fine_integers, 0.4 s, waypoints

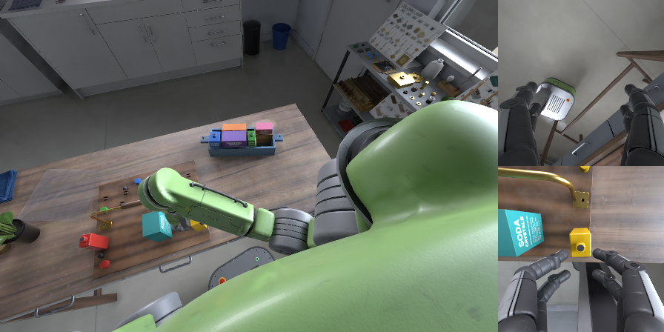R 320 48 148, 0 0 -100, -16 -99 0, 35, tips 18 -26 147, 18 26 147, -18 26 147, -18 -26 147. L 63 598 124, 0 0 -100, 89 45 0, 126, tips 18 74 147, 18 -74 147, -18 -74 147, -18 74 147. Base. Head -30 60. Camera 89 -31 778, 43 -25 -87, -50 -87 0
31979,4844,14754,-31308,2485,-29,3537,1827,-2586,14656,1842,2551,14672,-1842,2560,14658,-1842,-2555,14695,6296,59797,12395,16472,26742,-1,12610,1842,7400,14657,1842,-7407,14654,-1842,-7407,14654,-1842,7408,14654,0,0,0,-5230,10468

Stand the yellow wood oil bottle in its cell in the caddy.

32101,4832,11747,-31337,2212,-24,3546,1827,-2598,14620,1842,2616,14702,-1842,2622,14688,-1842,-2588,14703,6288,59803,12390,16476,26749,19,12610,1842,7400,14657,1842,-7408,14653,-1842,-7408,14653,-1842,7408,14653,-2,0,-2,-5227,10463
